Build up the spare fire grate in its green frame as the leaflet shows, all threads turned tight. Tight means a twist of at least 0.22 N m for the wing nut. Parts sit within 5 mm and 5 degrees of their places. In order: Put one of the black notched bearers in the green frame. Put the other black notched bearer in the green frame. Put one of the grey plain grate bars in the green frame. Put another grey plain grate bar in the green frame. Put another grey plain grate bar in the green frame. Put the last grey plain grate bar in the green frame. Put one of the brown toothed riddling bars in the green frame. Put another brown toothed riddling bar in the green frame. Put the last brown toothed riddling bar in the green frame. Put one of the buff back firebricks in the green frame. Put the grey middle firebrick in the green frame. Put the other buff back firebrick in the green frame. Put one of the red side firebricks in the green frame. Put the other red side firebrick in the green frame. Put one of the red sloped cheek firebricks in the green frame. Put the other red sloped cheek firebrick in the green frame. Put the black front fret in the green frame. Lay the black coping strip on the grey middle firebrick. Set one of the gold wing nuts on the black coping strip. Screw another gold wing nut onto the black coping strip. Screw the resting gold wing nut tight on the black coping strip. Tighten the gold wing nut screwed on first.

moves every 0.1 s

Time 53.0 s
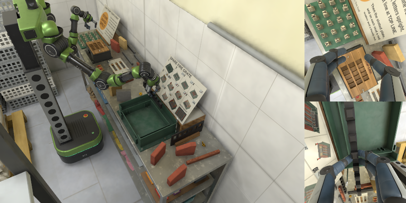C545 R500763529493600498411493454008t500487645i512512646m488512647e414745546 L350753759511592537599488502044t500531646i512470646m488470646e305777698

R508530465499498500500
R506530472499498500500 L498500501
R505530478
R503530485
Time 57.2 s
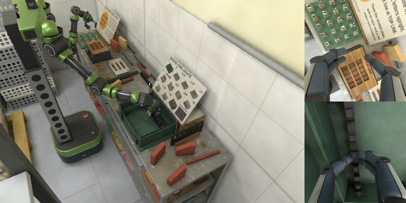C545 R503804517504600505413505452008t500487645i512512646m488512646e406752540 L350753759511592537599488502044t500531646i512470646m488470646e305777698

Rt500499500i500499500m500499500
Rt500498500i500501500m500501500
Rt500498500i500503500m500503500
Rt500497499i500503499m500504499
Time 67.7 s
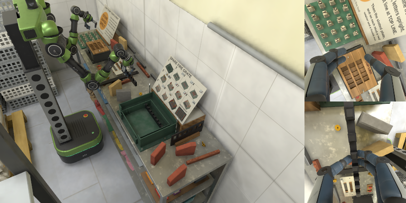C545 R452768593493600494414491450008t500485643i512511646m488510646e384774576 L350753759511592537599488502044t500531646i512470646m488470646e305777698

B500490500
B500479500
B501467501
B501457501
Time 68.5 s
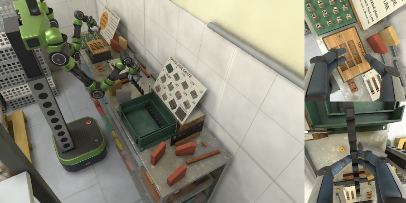C545 R467768566493600494414491450008t500485643i512511646m488510646e399774549 L365753732511592537599488502044t500531646i512470646m488470646e320777671

B501430501
B501429500
B501431501
B501435501
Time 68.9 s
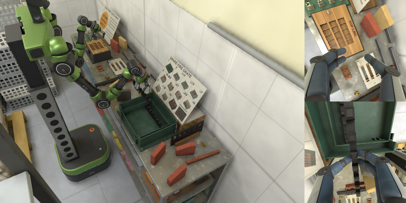C545 R482768541493600494414491449008t500485643i512511646m488510646e413774525 L379753707510592537599488502044t500531646i512470646m488470646e334777646

B501440501
B501447500
B500456500
B500467500
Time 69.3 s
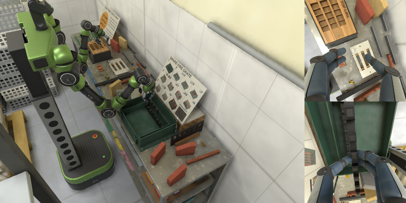C545 R493768522493600495414491449008t500485643i512511646m488510646e425774505 L390753687510592537599488503044t500531646i512470646m488470646e345777627

B500478500
B500489500
hold
hold
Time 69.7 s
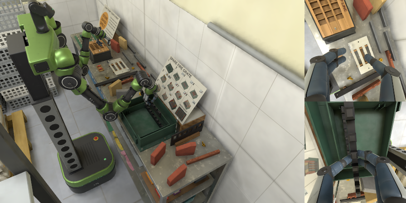C545 R496768517493600494414491449008t500485643i512511646m488510646e427774500 L393753682510592537599488503044t500531646i512470646m488470646e348777622

hold
hold
hold
R492497493 L507501503498498501500t500495500i500505500m500505500
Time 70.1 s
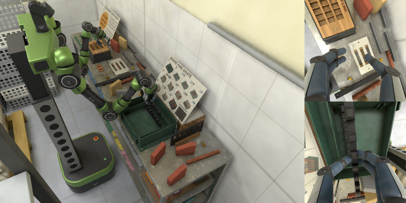C545 R496768517493600494414491449008t500485643i512511646m488510646e427774500 L393753683510592537599488503044t500531646i512470646m488470646e348777622

R483498488501500499500 L515504510496495502500
R467502477501501498500 L531510520492491503500t500495500
R455508468502501497500 L544515528489487504500i500501500m500501500
R448517461501502499500 L555521533486484505500t500493498i500505499m500505499
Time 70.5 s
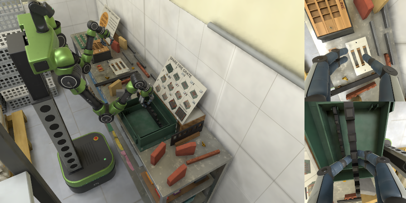C545 R487769511495600496414494450008t500485643i512511646m488510646e419778496 L402756688504595530599492512034t500526646i512475646m488475646e354774626

R449525461500502502500i500487495m500482491 L559526535486483505500t500498499i500501500m500501500
R459534469499502504500 L556529533486484504500t500495498i500504499m500504499
R471537478499501505500 L552532531487485503500t500503501i500499501m500499501
R484532489 L544533528489487502500
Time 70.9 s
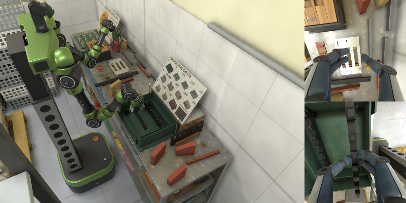C545 R473780499493600496413492452008t500485643i512511646m488510646e400784492 L421766700494599512595502532027t500522644i512477646m488477646e366765634

R493523495 L538534524491488501500
R497511499 L530534519493490500500
L525534516494492500500
L520533512495494499500
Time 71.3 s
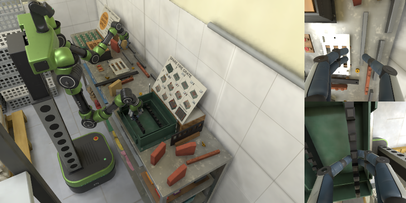C545 R471787498491599495413490452008t500485644i512511646m488510646e394785492 L433778707491600501590507543032t500525645i512476647m488476647e372759639

L515533510496495499500
L511533507498496499500
L507533505499497499500
L503530503
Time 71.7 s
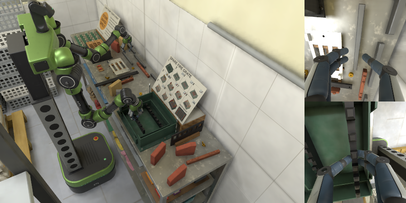C545 R471787498491599495413490452008t500485644i512511646m488510646e394785492 L438790710492600496588509547032t500525645i512476647m488476647e374757640

L501525501
L499518500500500500500
L499511500
L499505500
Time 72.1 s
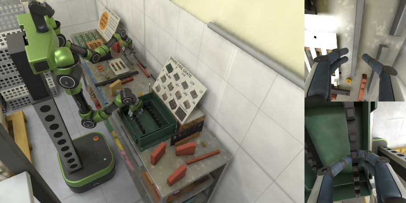C545 R471787498491599495413490452008t500485644i512511646m488510646e394785492 L438797710492600496587509548032t500525645i512476647m488476647e373758639

hold
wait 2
L498499499
R499497499500500499500
R498499499499499497500
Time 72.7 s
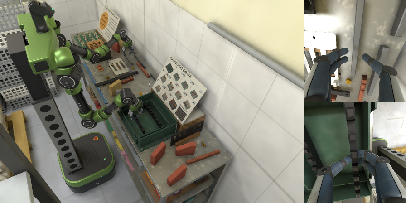C545 R471787498491599495413490452008t500485644i512511646m488510646e394785492 L438798710492600496587509548032t500525645i512476647m488476647e373758639

R497501499497499495500
R497504499497499495500
R497505500497499497500
R497505501
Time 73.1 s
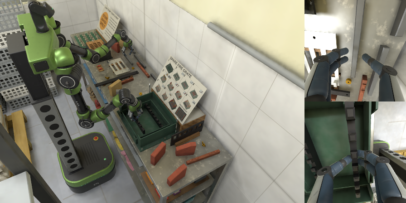C545 R471789498496600492413493451008t500485644i512511646m488510646e389785492 L438798710492600496587509548032t500525645i512476647m488476647e373758639

R498503503
R498502502502500500500
R499503500503500501500
R499504498503500501500
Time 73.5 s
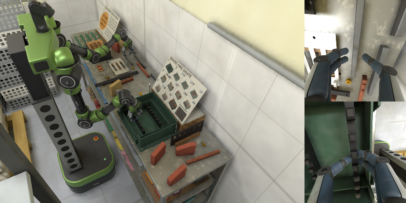C545 R470792499496600493413493451008t500485644i512511646m488510646e387785492 L438798710492600496587509548032t500525645i512476647m488476647e373758639

R499506499502500501500
R499510499502500501500
R500513499 L499500500
R500515499501500501500 L497505500500500499500
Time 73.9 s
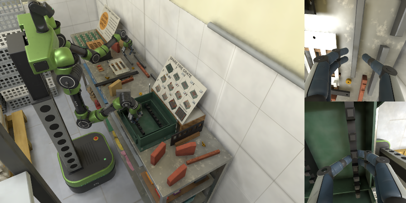C545 R470796498494600495414492450008t500485644i512511646m488510646e385785492 L438798710492600496587509548032t500525645i512476647m488476647e373758639

R500516499499500502500 L496511501
R500516500498500503500 L496519501
R500518500497500504500 L497524501t500496500i500504500m500504500
R500511500498500503500 L499522500t500496499i500504499m500504499
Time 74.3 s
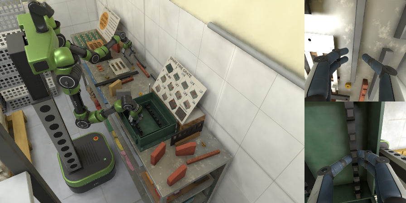C545 R470802498491599494414489450008t500485644i512511646m488510646e384785492 L437802711492600496588509548032t500525645i512476647m488476647e372759639

R500505500499500502500 L498516499t500497500i500503500m500503500
Lt500496499i500504499m500504499
R499498500500500501500 Lt500492497i500507498m500507498
Lt500500501i500500501m500500501
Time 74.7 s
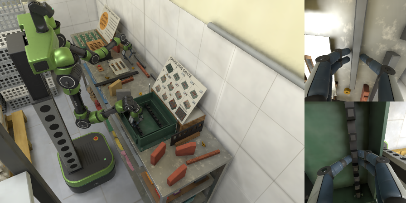C545 R471804498489599492414486450008t500485644i512511646m488510646e384785492 L437808711492600496588509548021t500519644i512481646m488481646e371760638

Lt500499501i500502501m500502501
Lt500504502i500502501m500502501
L499499500i500505500m500505500
Li500506500m500506500
